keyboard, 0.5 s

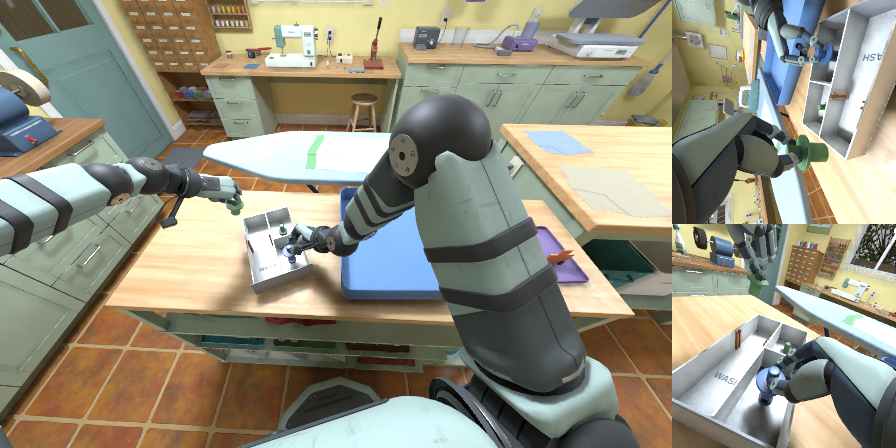R -122 516 357, -56 82 -11, -29 -8 95, 1, tips 14 31 104, 19 53 108, 5 36 63, -8 33 56. L -281 418 447, -10 85 52, -98 1 -21, 1, tips 16 -31 104, 19 -53 108, 5 -37 63, -8 -34 56. Base. Head -14 49. Camera 1406, 0 76 65, 100 0 0

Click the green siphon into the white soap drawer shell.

R> f12 x1 L> x1
